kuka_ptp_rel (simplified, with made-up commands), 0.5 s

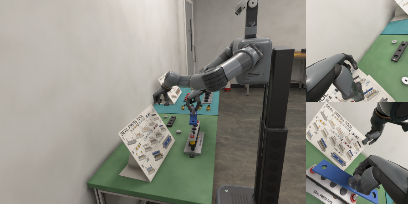R joints 51 15 -85 117 14 -107 104, 377 120 233, 0 0 -100, 100 -4 0, 14, tips 17 31 123, 25 62 125, 6 61 124, -14 42 57. L joints 51 67 -67 118 44 -52 51, 579 140 264, 0 1 -100, -92 39 0, 23, tips 17 -19 108, 26 -74 109, 6 -44 75, -13 -41 67. Torso joints 872. Base. Camera 262 1330 721, 28 -90 -33, -96 -27 -10

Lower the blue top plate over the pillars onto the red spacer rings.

R: PTP_REL {A1 -0.56, A2 -7.98, A3 -0.78, A4 -9.06, A5 -0.57, A6 -1.82, A7 4.44}
R: GRIP(0.0)
L: PTP_REL {A1 0.08, A2 -0.15, A3 -0.04, A4 -0.04, A5 -0.05, A6 -0.14, A7 0.05}
L: GRIP(23.4)
